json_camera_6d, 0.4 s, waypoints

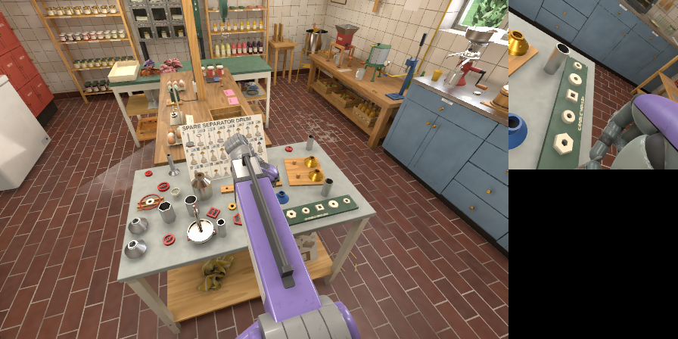R 53 63 890, 0 74 67, 100 5 -5, 0, tips 18 39 103, 20 53 103, 7 32 73, -8 29 66, -17 31 59. Base. Camera 833, 0 -74 -67
{"arm": {"position": [0.053, 0.063, 0.890], "rotation": [0.066, -0.669, 0.740, 0.998, 0.045, -0.047], "gripper": 0.000, "thumb": [0.018, 0.039, 0.103], "index": [0.020, 0.053, 0.103], "middle": [0.007, 0.032, 0.073], "ring": [-0.008, 0.029, 0.066], "little": [-0.017, 0.031, 0.059]}, "base": [0.000, 0.000, 0.000]}

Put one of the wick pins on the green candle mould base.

{"arm": {"position": [0.093, 0.121, 0.899], "rotation": [0.256, -0.647, 0.718, 0.967, 0.169, -0.193], "gripper": 0.000, "thumb": [0.018, 0.042, 0.101], "index": [0.020, 0.049, 0.101], "middle": [0.007, 0.032, 0.073], "ring": [-0.008, 0.029, 0.065], "little": [-0.016, 0.031, 0.060]}, "base": [0.000, 0.000, 0.000]}
